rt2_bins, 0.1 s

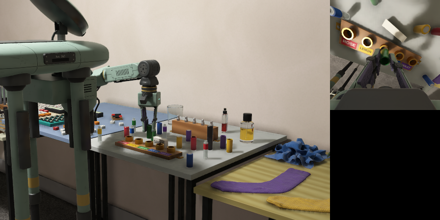R 502 -120 99, 0 0 -100, 34 -94 1, 22. Base. Camera -848 -1199 512, 79 58 -19, 60 -80 0

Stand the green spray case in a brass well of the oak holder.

0 127 129 126 128 128 128 253 128 128 128
